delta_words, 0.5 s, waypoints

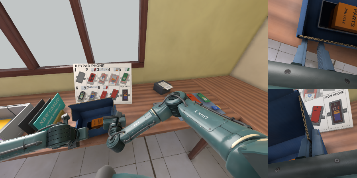R -122 432 393, -23 11 97, 97 9 22, 2. L -271 489 255, -13 89 44, 95 0 30, 22. Base. Head -14 35. Camera 541, 0 58 81, 100 0 0

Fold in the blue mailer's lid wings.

R right 1 down 4 near 2 tipaway 1 close 2 L up 9 near 7 tipaway 0 open 18 B500500500 E502500
